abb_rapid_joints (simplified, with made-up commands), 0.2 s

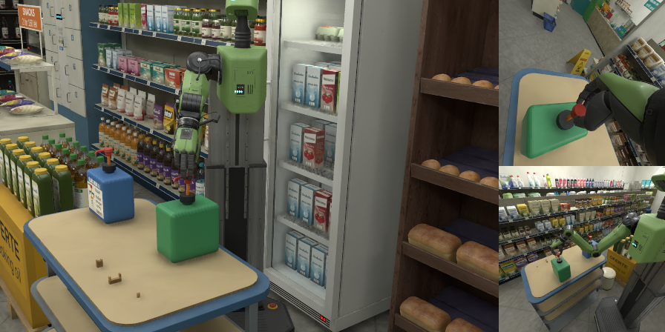R joints 37 10 103 -104 7, 602 -238 270, -2 -6 -100, 98 -20 0, 23, tips 15 27 124, 24 65 125, 6 66 124, -10 41 59. Torso joints 847. Base. Camera 2247 -310 801, -94 15 -29, 15 99 2
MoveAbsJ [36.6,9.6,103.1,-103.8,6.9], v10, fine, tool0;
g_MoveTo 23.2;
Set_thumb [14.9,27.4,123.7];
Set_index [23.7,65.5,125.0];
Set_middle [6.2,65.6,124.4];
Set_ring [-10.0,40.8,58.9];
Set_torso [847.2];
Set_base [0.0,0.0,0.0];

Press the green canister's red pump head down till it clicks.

MoveAbsJ [36.3,9.7,103.5,-104.0,7.0], v10, fine, tool0;
g_MoveTo 7.5;
Set_thumb [18.9,59.3,111.7];
Set_index [20.7,46.5,118.0];
Set_middle [5.2,51.6,118.4];
Set_ring [-9.9,41.2,57.0];
